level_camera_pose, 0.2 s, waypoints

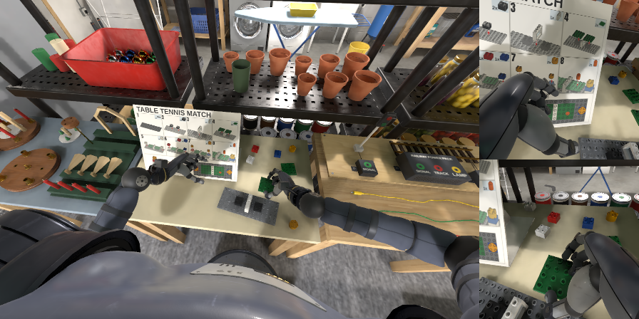R 107 630 306, -61 78 15, 25 1 97, 36, tips 17 12 112, 15 81 111, 6 44 68, -10 41 61, -21 40 55. L -141 562 335, 75 67 0, 0 -1 -100, 55, tips 15 1 124, 15 -94 126, 6 -44 74, -10 -40 66, -21 -39 60. Camera 1456, 0 83 56, 100 0 0
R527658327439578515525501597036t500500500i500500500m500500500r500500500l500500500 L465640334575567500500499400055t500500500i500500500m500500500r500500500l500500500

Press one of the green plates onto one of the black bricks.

R522656315440578517528501596021t500511498i501490498m500500498r499500498l500500499 L465641334574567500500500400055i500499500m500500499r500499499
